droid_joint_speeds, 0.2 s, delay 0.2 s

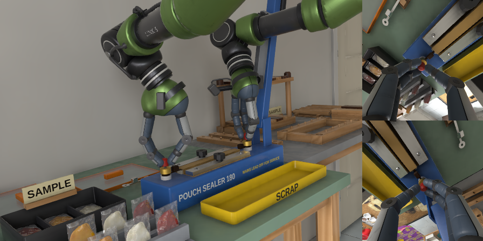R joints -11 10 72 21 -110 42, 460 -121 99, 5 -7 -100, 88 -46 8, 5, tips 0 -12 146, 12 10 147, -12 11 147. L joints -8 8 75 27 -106 50, 459 131 99, 6 5 -100, -76 -64 -8, 5, tips 0 12 145, 12 -11 146, -12 -9 147. Torso joints 830. Base. Camera -113 570 292, 75 -64 -17, -66 -75 -9

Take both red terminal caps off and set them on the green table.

[0.00, 0.00, 0.00, 0.00, 0.00, 0.00, 1.00, 0.000, 0.000, 0.000, 0.000, 0.000, 0.000, 0.000, 0.000, 0.000, -0.01, 0.01, 0.01, 0.00, -0.01, 0.01, 1.00, 0.000, 0.000, 0.000, 0.000, 0.000, 0.000, 0.000, 0.000, 0.000, 0.000, 0.000, 0.000, 0.00]
